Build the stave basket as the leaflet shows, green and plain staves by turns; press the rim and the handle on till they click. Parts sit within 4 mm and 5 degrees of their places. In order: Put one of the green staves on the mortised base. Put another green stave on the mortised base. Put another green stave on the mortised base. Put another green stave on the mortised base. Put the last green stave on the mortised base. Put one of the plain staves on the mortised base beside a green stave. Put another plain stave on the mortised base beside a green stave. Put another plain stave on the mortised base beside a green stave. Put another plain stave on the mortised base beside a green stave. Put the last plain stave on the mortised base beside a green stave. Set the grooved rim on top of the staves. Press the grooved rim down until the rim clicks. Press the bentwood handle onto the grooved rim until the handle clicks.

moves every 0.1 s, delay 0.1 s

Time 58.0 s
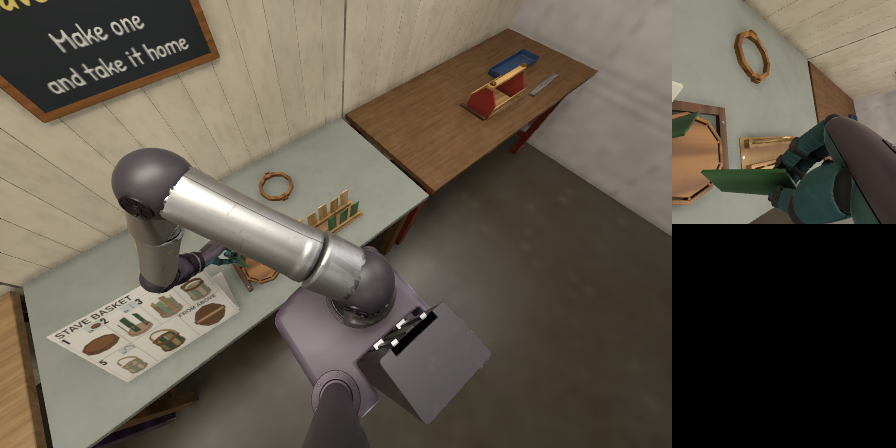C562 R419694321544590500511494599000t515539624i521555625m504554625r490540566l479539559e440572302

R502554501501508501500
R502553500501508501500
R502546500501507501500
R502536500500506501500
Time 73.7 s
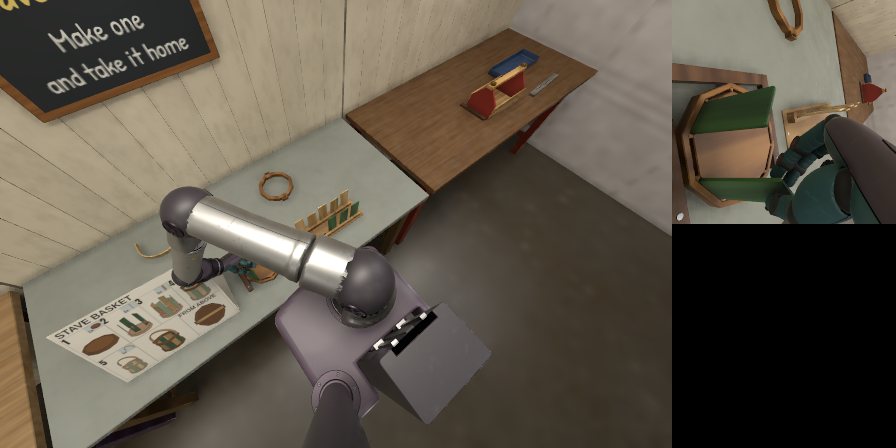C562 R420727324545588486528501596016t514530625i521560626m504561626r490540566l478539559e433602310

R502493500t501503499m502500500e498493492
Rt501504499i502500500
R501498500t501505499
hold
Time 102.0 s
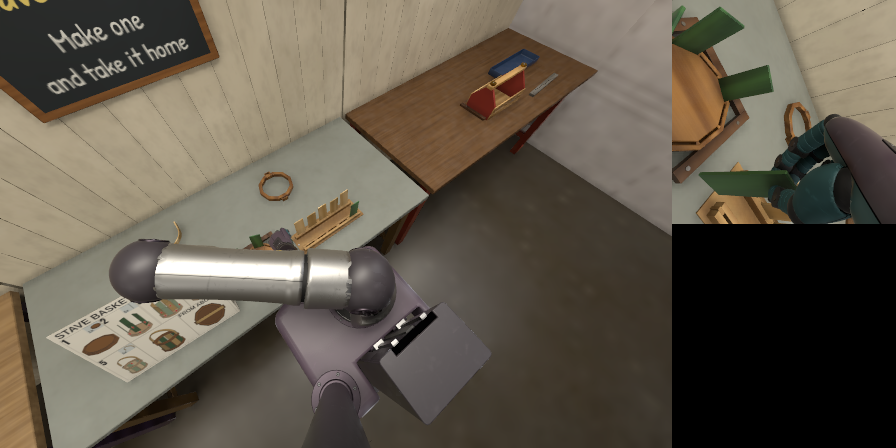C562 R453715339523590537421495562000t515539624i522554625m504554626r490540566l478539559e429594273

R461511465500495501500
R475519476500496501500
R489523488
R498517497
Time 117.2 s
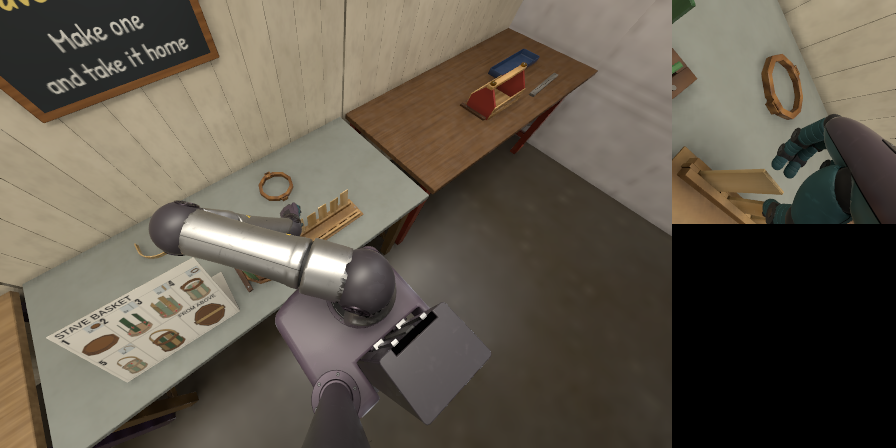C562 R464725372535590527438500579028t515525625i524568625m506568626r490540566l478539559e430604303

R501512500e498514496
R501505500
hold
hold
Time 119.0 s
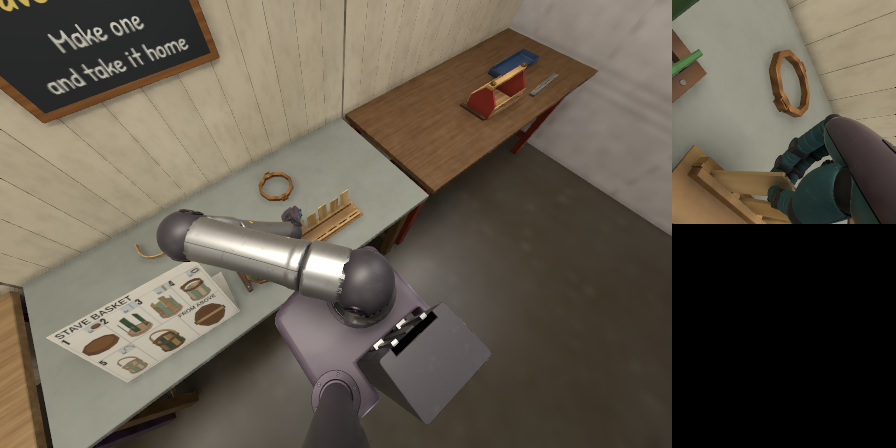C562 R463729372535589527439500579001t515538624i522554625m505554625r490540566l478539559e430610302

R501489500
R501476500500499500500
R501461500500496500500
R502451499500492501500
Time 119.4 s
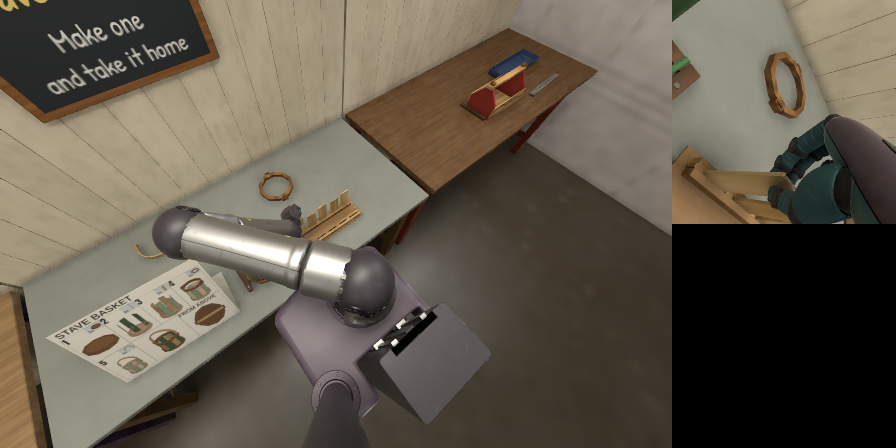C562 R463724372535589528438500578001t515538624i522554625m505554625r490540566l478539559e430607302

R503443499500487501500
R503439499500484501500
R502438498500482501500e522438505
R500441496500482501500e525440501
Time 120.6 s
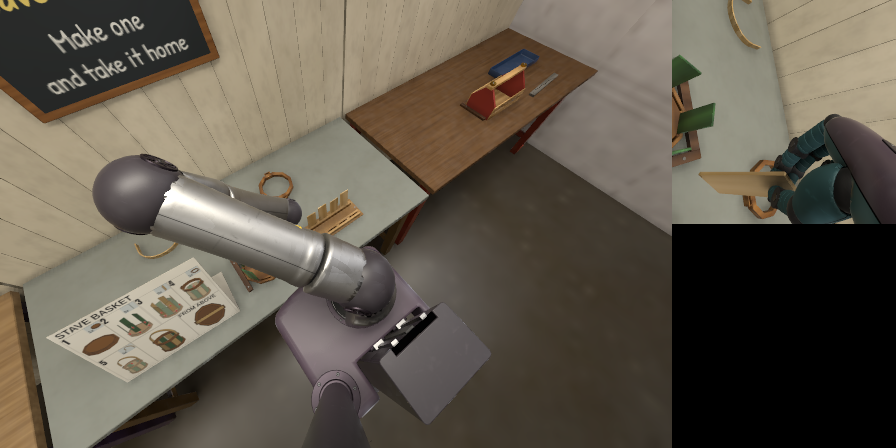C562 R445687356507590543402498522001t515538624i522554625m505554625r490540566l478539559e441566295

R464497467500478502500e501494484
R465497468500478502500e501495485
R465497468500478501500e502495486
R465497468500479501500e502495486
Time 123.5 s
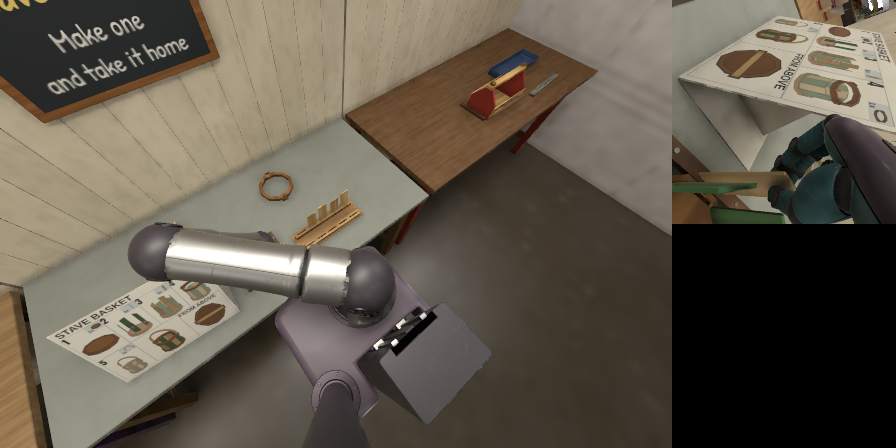C562 R408724325467588535422496438001t515538624i522554625m505554625r490540566l478539559e428601290

R508502504
R504503502
R502503500
R501504500
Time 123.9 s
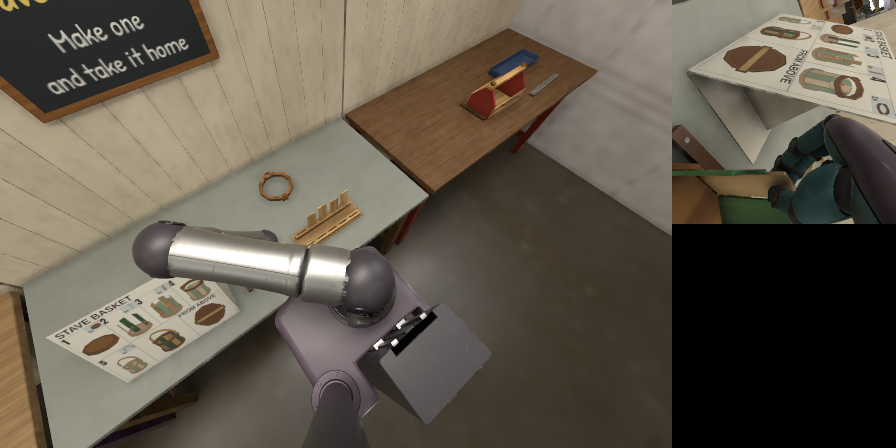C562 R410725327467588535422496438001t515538624i522554625m505554625r490540566l478539559e428602292

R501506500
R501507500
R501508500
R501508500
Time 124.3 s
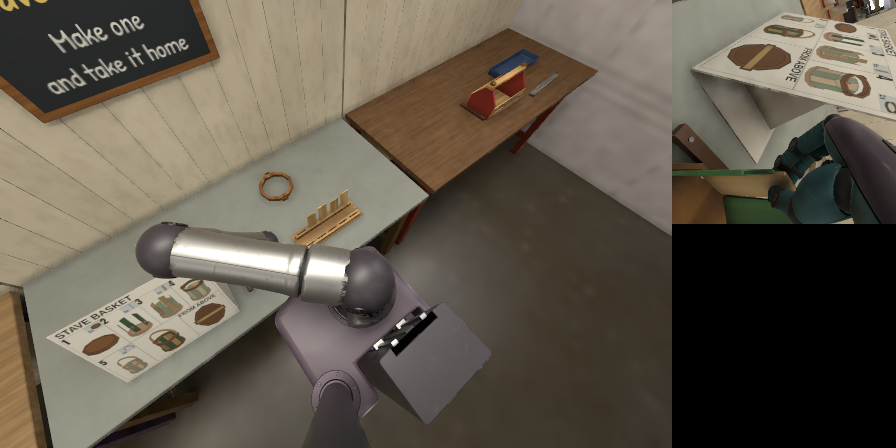C562 R410728327467588535422496438001t515538624i522554625m505554625r490540566l478539559e428605292

R502506499
hold
hold
hold
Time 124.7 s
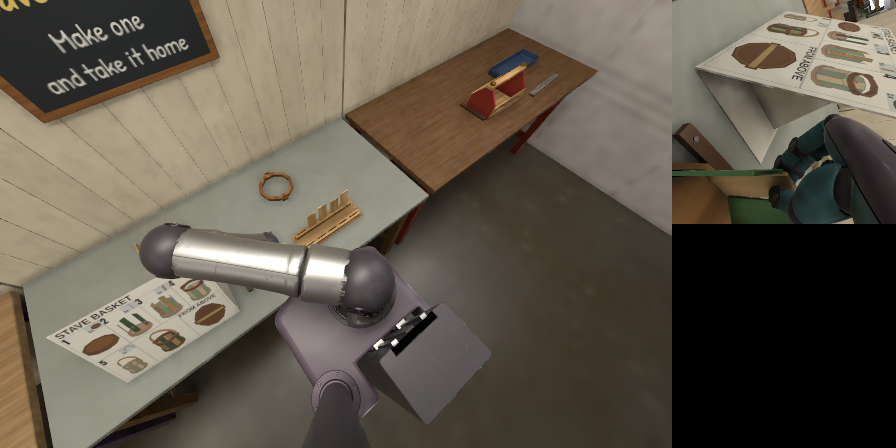C562 R410730327467588535422496438000t514539624i522554625m505554625r490540566l478539559e428606293

Rt500501500i499500500m499500500
R501498500t500501500
R501488500500501500500t500499500i500501500m500501500
R502475501500502500500t500497500i501503500m501503500e501479492
R505462503500504500500t500495500i500505500m500505500
R509457506499507500500t501488500i501512500m500513500
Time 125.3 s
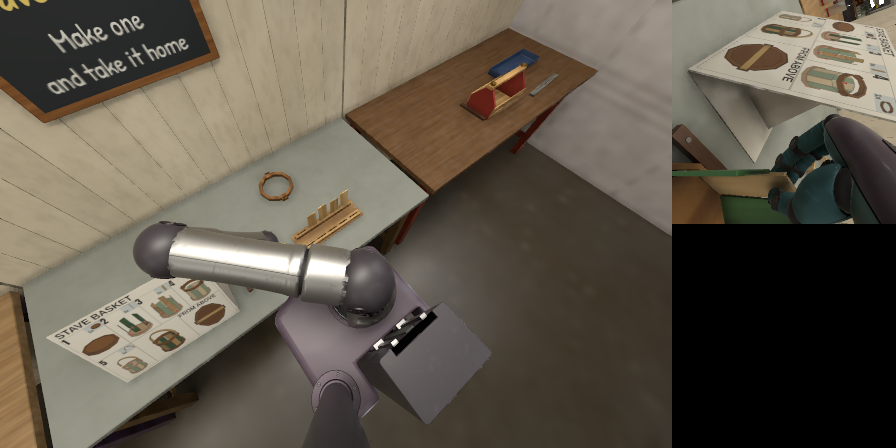C562 R410724327468588536421496439005t514536624i522556625m505556625r490540566l478539559e428603292

R517466513498513500500t501490500m501511500
R526481521498518500500
R531493526497521500500i501503500
R533498528497522500500
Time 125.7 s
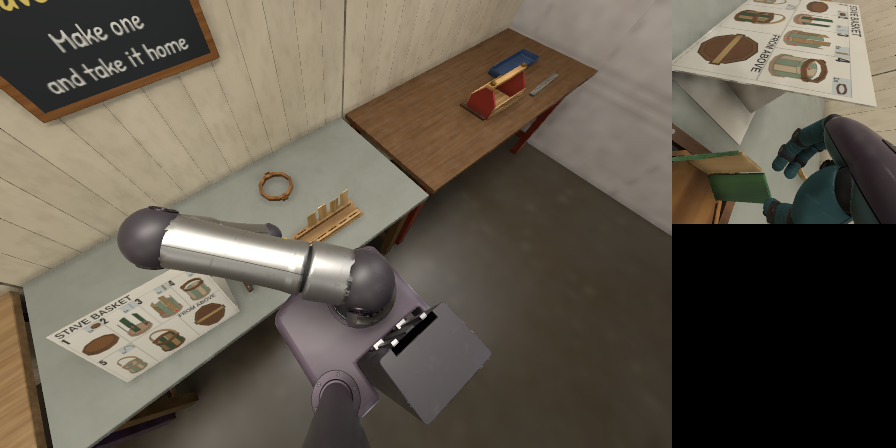C562 R417714332474589539412495453027t515526624i523567625m506568626r490540566l478539559e430591292

R533499528497522500500e503501518
R533499527498522500500
R533499527498522500500
R533499527498522500500
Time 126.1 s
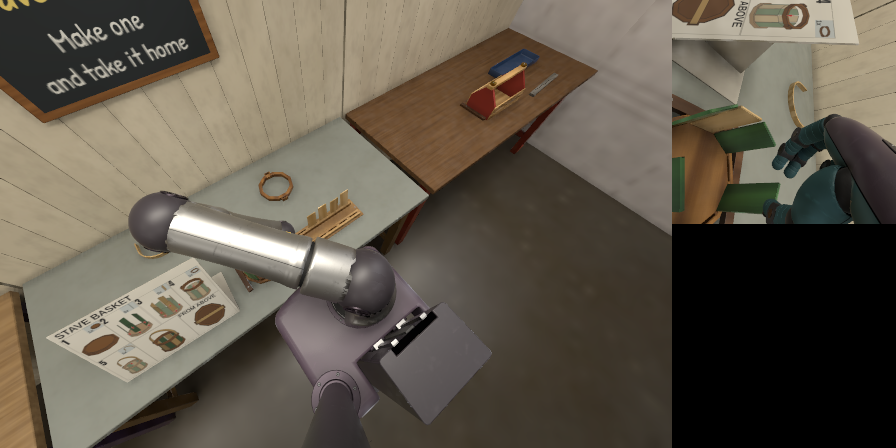C562 R429714342485590541402494479028t515525624i523568625m506568626r490540566l478539559e432591299

R533499528497522500500
R533499528497522499500
R534500528497522499500
R533500528498522499500e507499518
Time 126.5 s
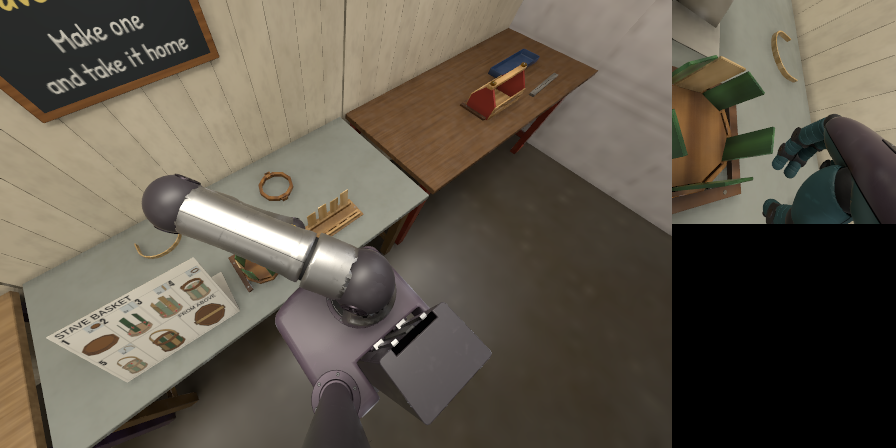C562 R442714354499592539401494510028t515525624i523568625m506568626r490540566l478539559e435591310

R533499528498522500500e507499518
R533499528498522500500
R533499528498522500500
R533499529498522500500
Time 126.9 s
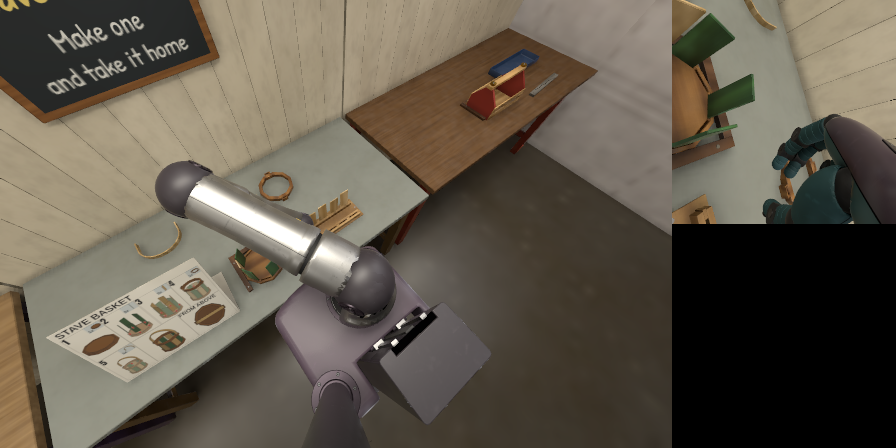C562 R453714362508593536406495534028t515525624i523568625m506568626r490540566l478539559e437591315

R533499529497522499500
R533499528497522499500
R533499528497522499500
R533501528498522500500
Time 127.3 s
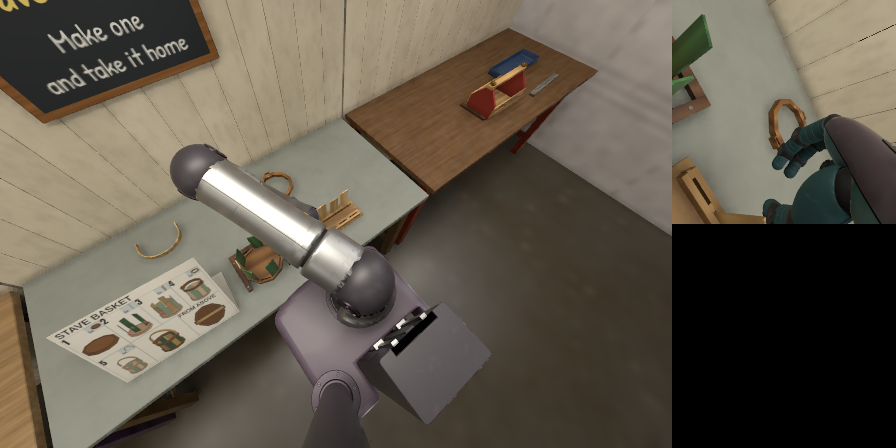C562 R466714374519594528421498561028t515525624i523568625m506568626r490540566l478539559e443588325

R530510526498520500500e509509517
R525520521498518500500e505519515
R516530513499512499500
R508533506500507500500
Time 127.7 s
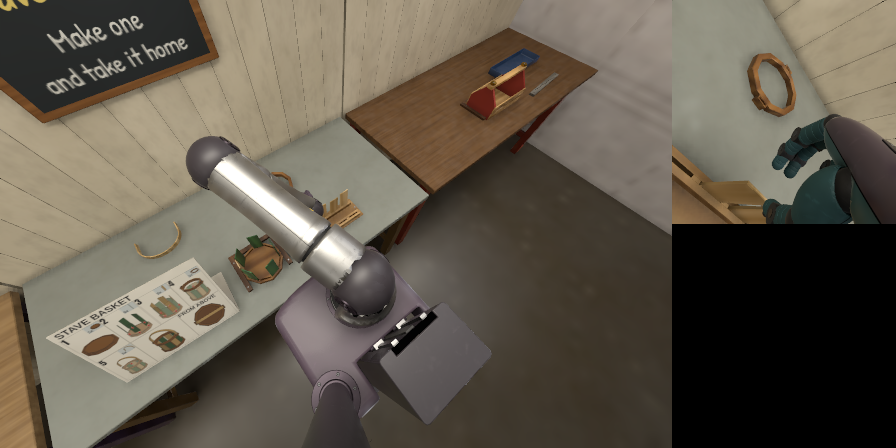C562 R474718381524595521435500576028t515525624i523568625m506568626r490540566l478539559e446591330

R503530500500503500500
R501522499
R501512499
hold
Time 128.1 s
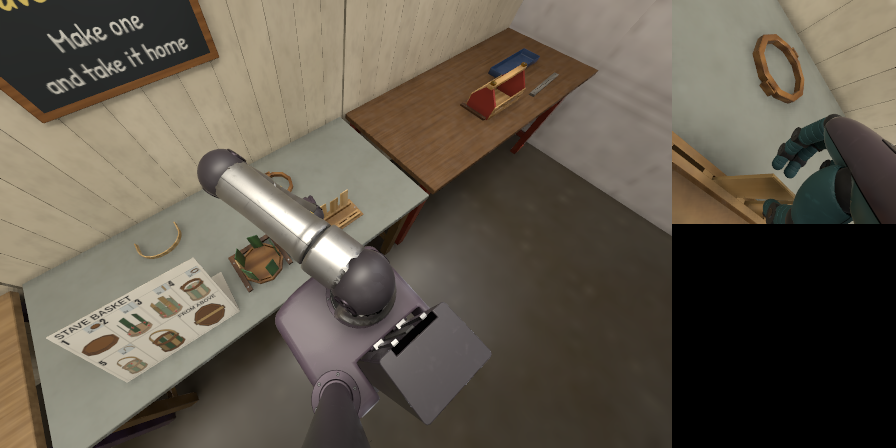C562 R475729382525595520439500579028t515525624i523568625m506568626r490540566l478539559e445602332

hold
hold
Rt501507501i498493501m498492500
Rt501514500i498491500m498489500
Ri498491500m498489500
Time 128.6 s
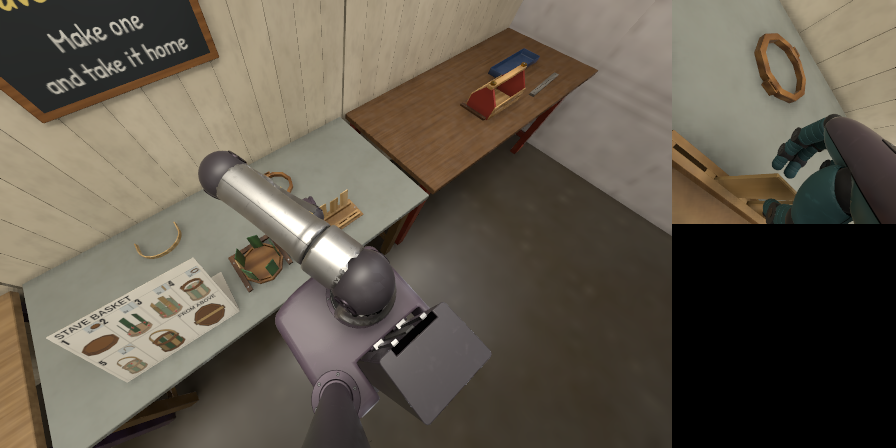C562 R475729382525595520438500579025t515526624i523567625m505567626r490540566l478539559e445602332

Ri499491500m500493500
hold
hold
Ri500498499m500498499
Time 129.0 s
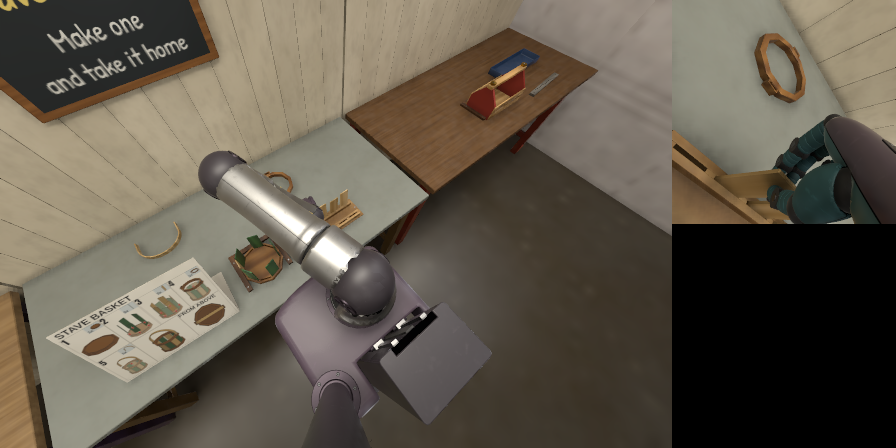C562 R475729382525595520438500579002t516538624i521555626m504556626r490540566l478539559e445602332

Rt500503500i500498498m500499499
hold
Rt499505499i500498498m500499499
Rt499506498i500497499m499498499
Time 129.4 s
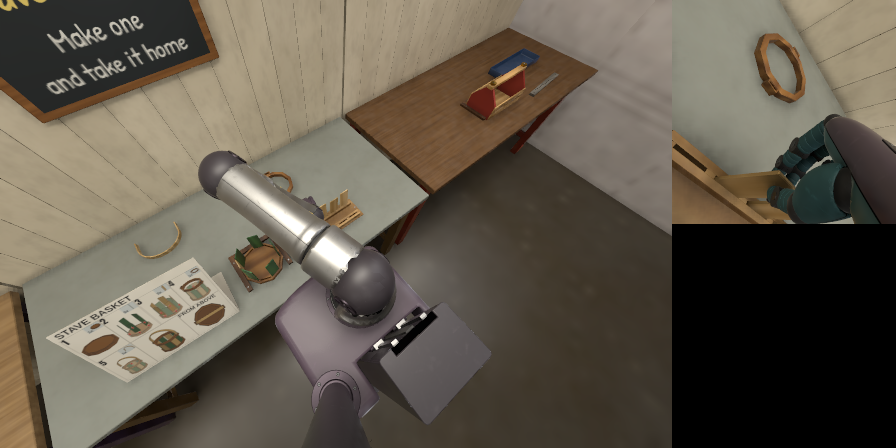C562 R475729382525595520438500579002t516538625i521555625m504555625r490540566l478539559e445602332

Rt499506498i500497500m499497499
Rt499506498i500494500
R501498500
R501489500
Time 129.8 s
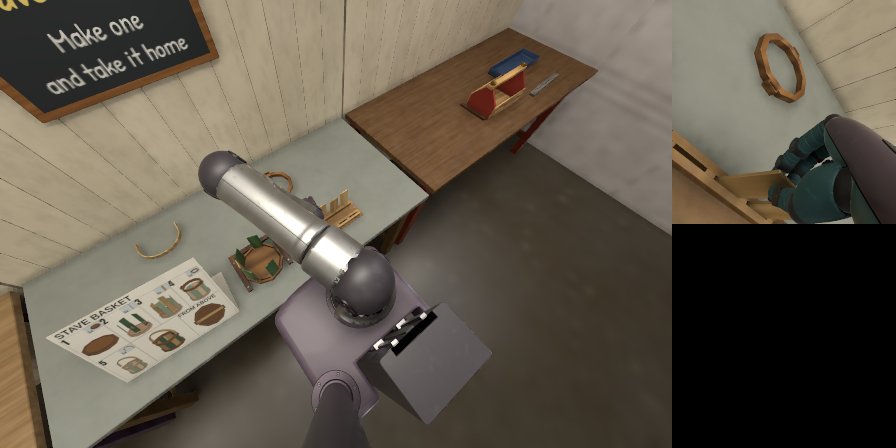C562 R475729382525595520438500579000t514539625i522554626m503555625r490540566l478539559e445602332

R501477500
R497464498500499500500
R490459497500497500500
R473469492501496501500
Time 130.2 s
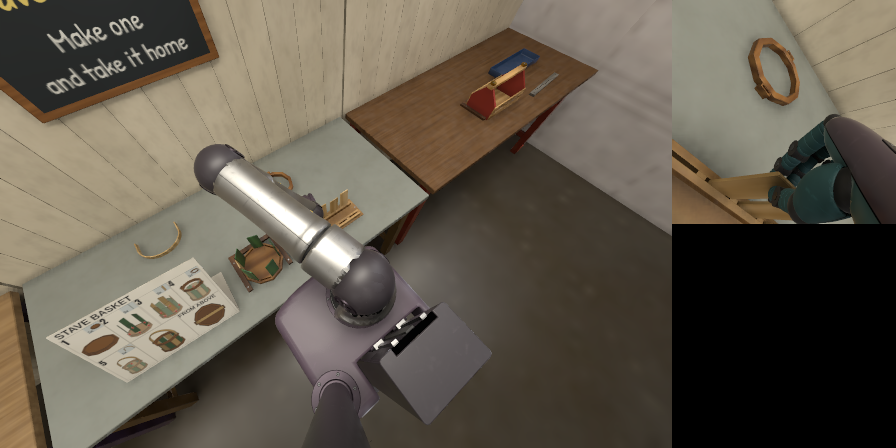C562 R475720381525595520438500578000t514538625i522553626m503554625r490540566l478539559e446591330

R455484488501495501500
R443496484501494501500e479494463
R439499484501493501500e479498461
R440500484501493501500e481500462
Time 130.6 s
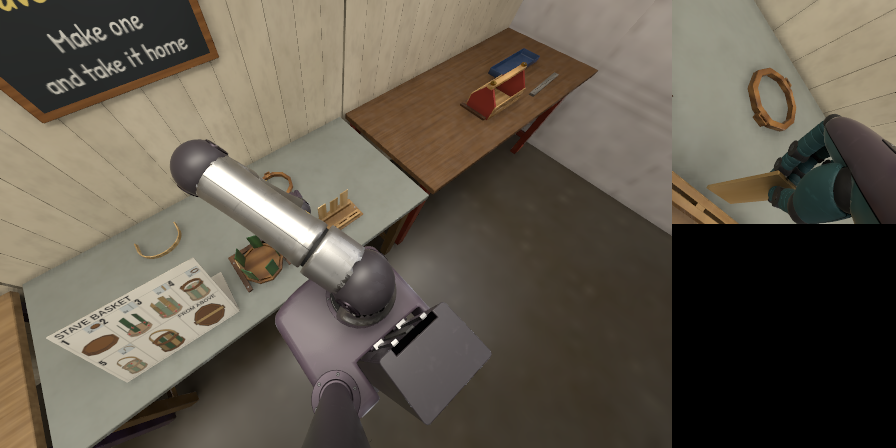C562 R461715378523595522434498575000t514538625i522553626m503555625r490540566l478539559e442587322

R441500484501494501500e484501464
R440500484501494501500e486502466
R440500484501493501500e487503466
R440500484501493501500e488505467
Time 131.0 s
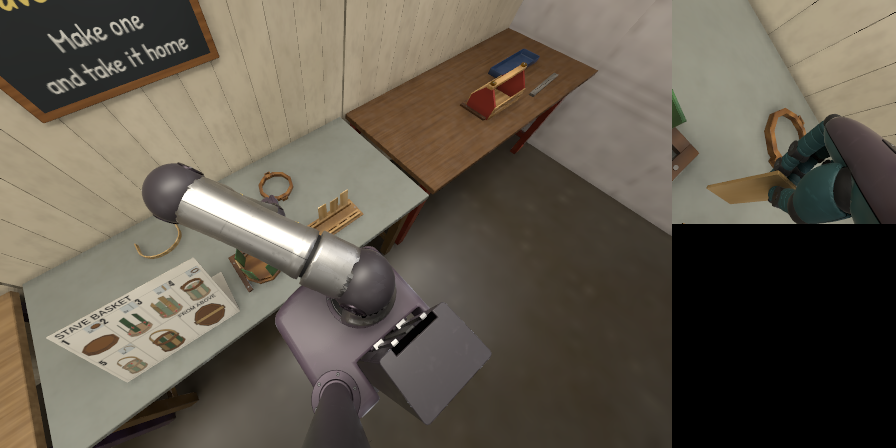C562 R436715372520595526427497568000t514538625i522553626m503555625r490540566l478539559e435587306

R440500484501493501500e489507467
R440500484501494502500e491508471
R441500484501494501500e492510472
R442500483501494501500e492513472
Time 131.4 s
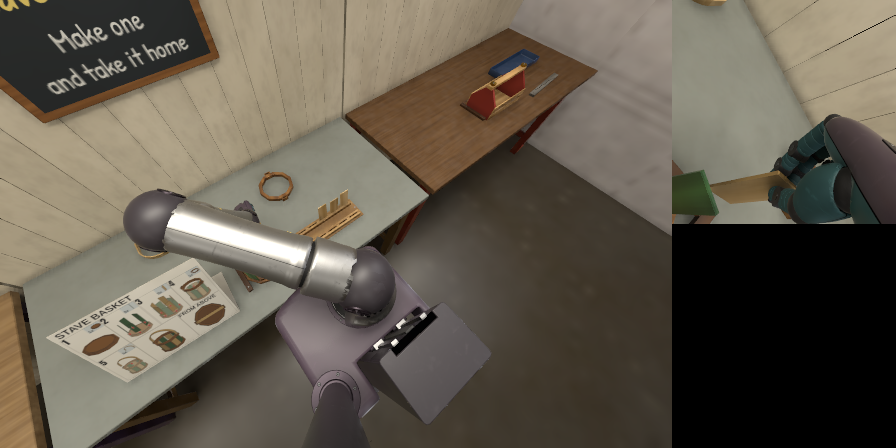C562 R414715367517594528422495562000t514538625i522553626m503555625r490540566l478539559e431590295

R446502482501493501500e492517471
R468510476
R494518473500496501500
R514520475
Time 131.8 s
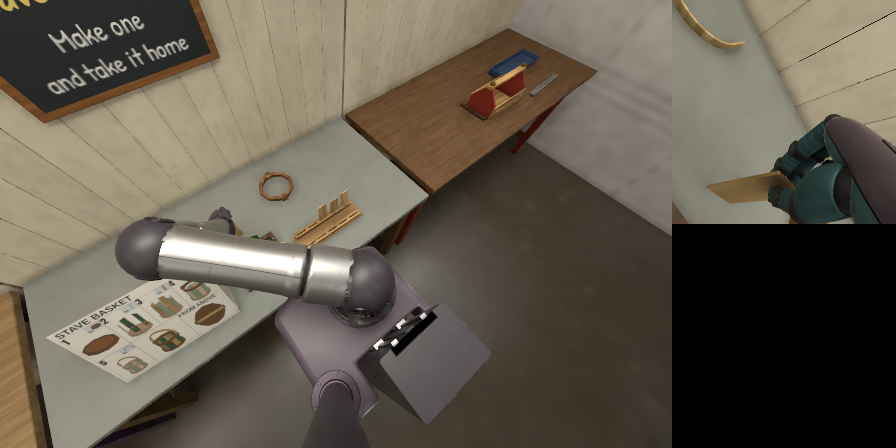C562 R398718360514594530418494557000t514538625i522553626m503555625r490540566l478539559e429596285

R520517481
R516510489
hold
hold
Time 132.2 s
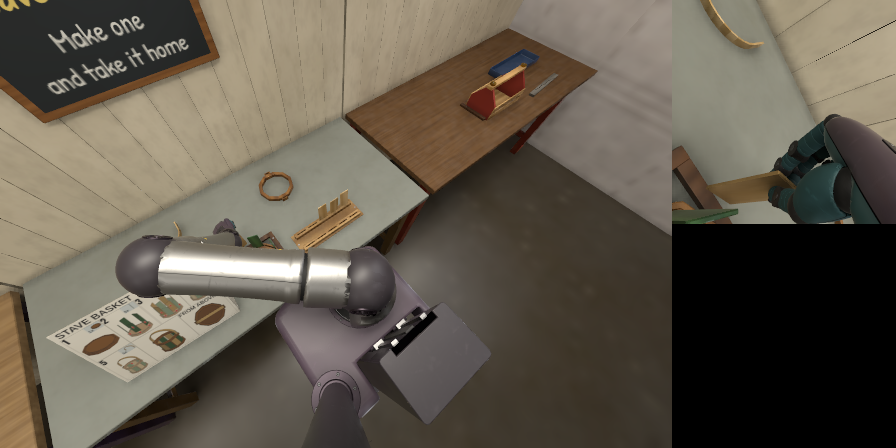C562 R402723354513594530417494555000t514538625i522553626m503555625r490540566l478539559e428599283

hold
R506500497499502501500
R510501494498503503500
R514501491498503503500
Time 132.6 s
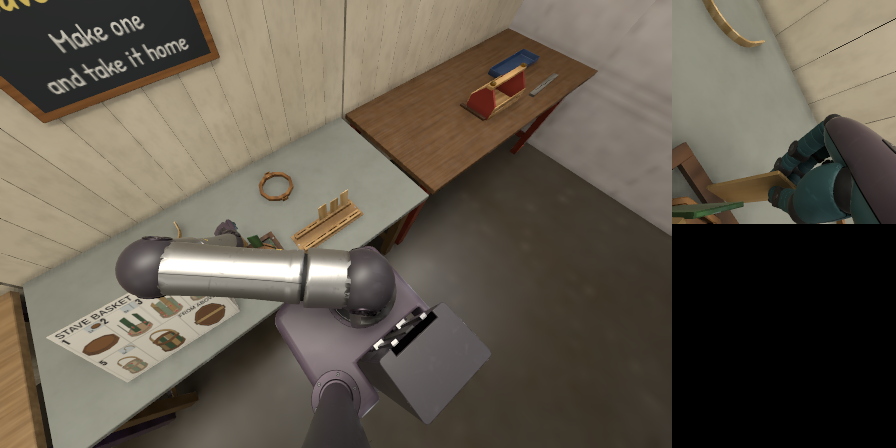C562 R404724352513595529418494557000t514538625i522553626m503555625r490540566l478539559e428598283

R515501491499503502500
R513501492499502501500
R511501493
R507501496
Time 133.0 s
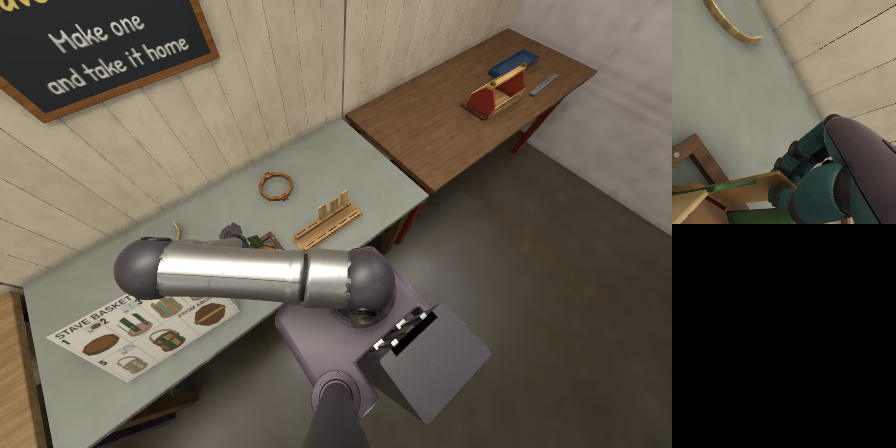C562 R408725350511596527420493559000t514538625i522553626m503555625r490540566l478539559e428598282

R504502498
R502503500
R501504500
R502506500
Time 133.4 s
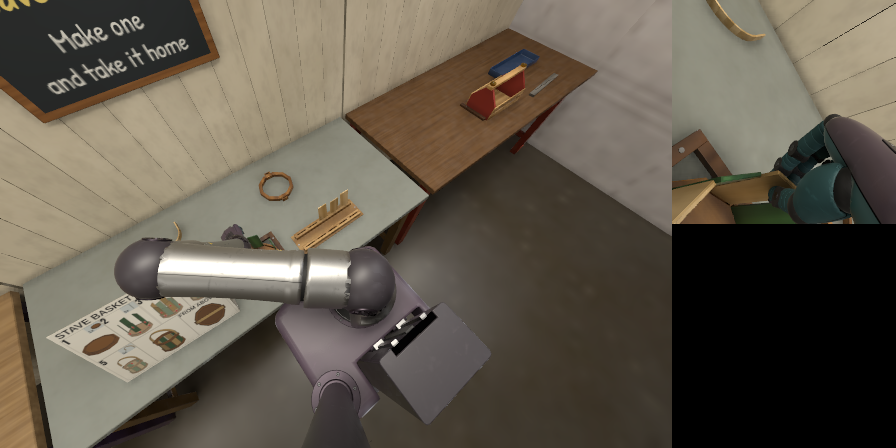C562 R409726349512596527420493559000t514538625i522553626m503555625r490540566l478539559e428598282

R502508500
R502509500
R501508500
R501505500
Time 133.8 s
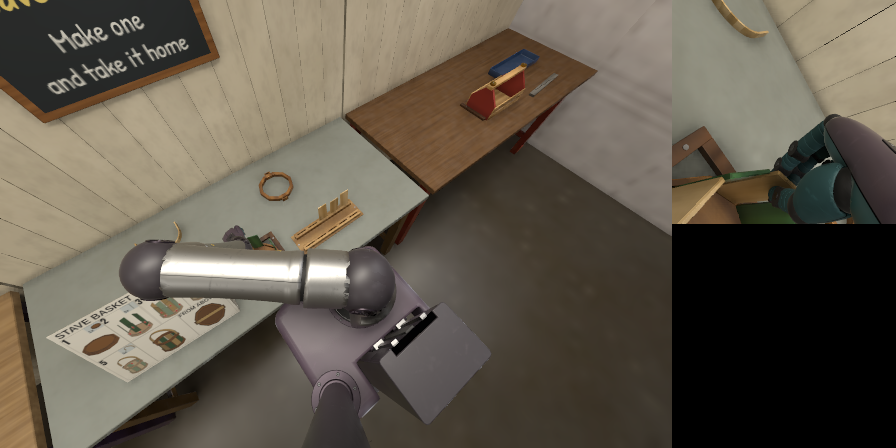C562 R409729349512596527420493559000t514538625i522553626m503555625r490540566l478539559e428602282

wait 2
Rt500501500i499501500m501500500
R502499500i500501500
R502489500t500499500m500501500
R502475500t500497500i500502500m499503500
